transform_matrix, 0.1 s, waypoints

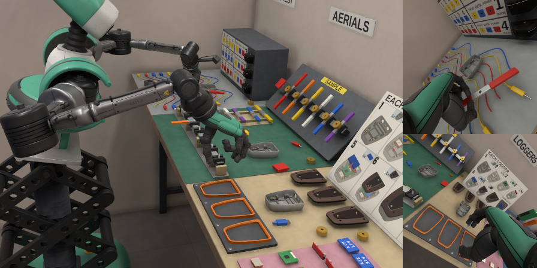R 397 -502 172, 0 0 -100, 100 2 0, 51, tips 16 14 124, 24 79 125, 6 80 125, -10 40 66, -21 39 60. L 557 301 43, -1 0 -100, -37 -93 0, 2, tips 18 -34 106, 19 -57 108, 6 -45 62, -10 -43 56, -22 -42 51. Base. Camera 64 -1384 670, 27 86 -42, 96 -28 4
right matrix: -0.022 1.000 -0.001 0.397 1.000 0.022 -0.002 -0.502 -0.002 -0.001 -1.000 0.172; gripper: 0.051; thumb: 0.016 0.014 0.124; index: 0.024 0.079 0.125; middle: 0.006 0.080 0.125; ring: -0.010 0.040 0.066; little: -0.021 0.039 0.060
left matrix: 0.927 -0.374 -0.008 0.557 -0.374 -0.927 0.002 0.301 -0.008 0.002 -1.000 0.043; gripper: 0.002; thumb: 0.018 -0.034 0.106; index: 0.019 -0.057 0.108; middle: 0.006 -0.045 0.062; ring: -0.010 -0.043 0.056; little: -0.022 -0.042 0.051
base: 0.000 0.000 0.000

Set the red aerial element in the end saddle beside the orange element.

right matrix: -0.020 1.000 -0.009 0.397 1.000 0.020 -0.016 -0.502 -0.015 -0.009 -1.000 0.173; index: 0.023 0.079 0.125; little: -0.022 0.039 0.059
left matrix: 0.657 -0.754 -0.010 0.548 -0.754 -0.657 0.004 0.263 -0.010 0.005 -1.000 0.058; gripper: 0.000; thumb: 0.019 -0.043 0.102; index: 0.020 -0.049 0.103
